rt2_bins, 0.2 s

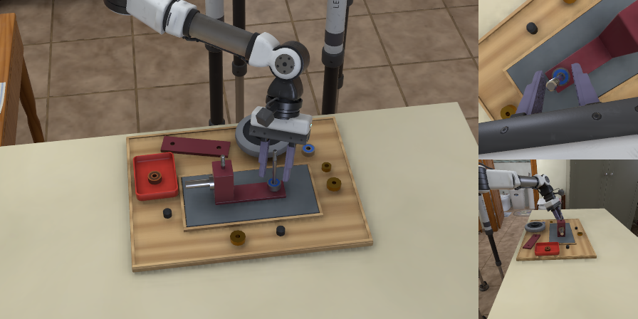R 723 112 80, 46 -2 -89, -5 -100 0, 37. Base. Camera 1763 281 1227, -67 -15 -73, -21 98 -1

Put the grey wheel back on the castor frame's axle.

0 122 126 144 128 133 128 120 128 128 128
